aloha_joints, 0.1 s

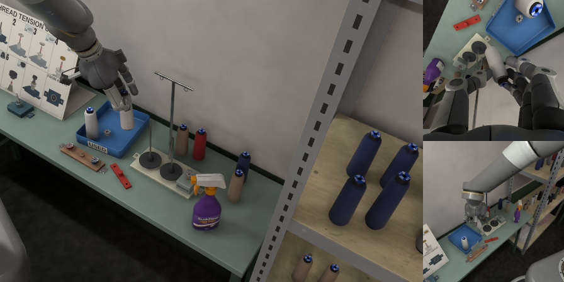R joints -18 21 22 117 -57 45 -5, 536 254 894, 38 -12 -92, 39 92 5, 27, tips 0 -13 174, 30 33 178, 0 37 183, -30 33 178. Torso joints 667. Camera 129 -537 1642, 49 52 -70, 79 -60 10
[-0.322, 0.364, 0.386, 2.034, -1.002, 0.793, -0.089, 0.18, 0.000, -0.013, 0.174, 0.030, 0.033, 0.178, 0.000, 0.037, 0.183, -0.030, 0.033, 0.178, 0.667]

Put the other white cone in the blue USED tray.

[-0.418, 0.473, 0.347, 1.908, -1.040, 0.919, 0.057, 0.08, 0.000, -0.002, 0.169, 0.030, 0.033, 0.178, 0.000, 0.020, 0.179, -0.030, 0.033, 0.178, 0.667]
